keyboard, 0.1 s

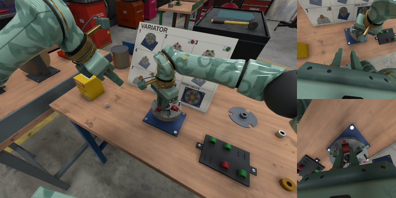R 56 412 361, -2 100 -1, -51 0 86, 19. L -102 252 335, 40 86 31, 60 1 -80, 27. Base. Camera 520, 0 72 70, 100 0 0

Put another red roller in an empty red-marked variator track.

R> z15
